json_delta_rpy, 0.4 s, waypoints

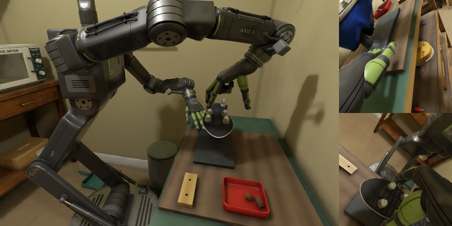R 514 -232 206, 0 0 -100, -99 11 0, 96, tips 16 -10 124, 22 105 125, 7 101 126, -10 40 66, -21 39 59. L 431 38 -4, 5 -15 -99, -30 94 -16, 28, tips 56 -104 74, 26 -140 101, 4 -153 102, -18 -145 97, -40 -123 85. Base. Camera 364 -771 400, -5 92 -38, 100 5 -2

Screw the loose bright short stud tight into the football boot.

{"right": {"position": {"x": 0.2, "y": -0.3, "z": -1.5}, "grip": 0.77, "thumb": {"thumb_x": -0.5, "thumb_y": 14.5, "thumb_z": 0.4}, "index": {"index_x": 2.2, "index_y": -14.5, "index_z": 0.8}, "middle": {"middle_x": -0.7, "middle_y": -7.9, "middle_z": -0.8}, "ring": {"ring_x": 0.0, "ring_y": 0.0, "ring_z": 0.1}, "little": {"little_x": 0.3, "little_y": 0.0, "little_z": 0.0}}, "left": {"position": {"x": -3.4, "y": 3.5, "z": -12.6}, "rotation": {"roll": 3.7, "pitch": 2.4, "yaw": 0.5}, "grip": 0.14, "index": {"index_x": 0.3, "index_y": -2.9, "index_z": -3.9}, "middle": {"middle_x": 0.4, "middle_y": 25.4, "middle_z": 20.4}, "ring": {"ring_x": 0.0, "ring_y": 0.1, "ring_z": 0.2}, "little": {"little_x": 0.2, "little_y": -0.2, "little_z": -0.1}}, "base": {"forward": -0.1, "left": -0.3, "turn_left": 0.0}}
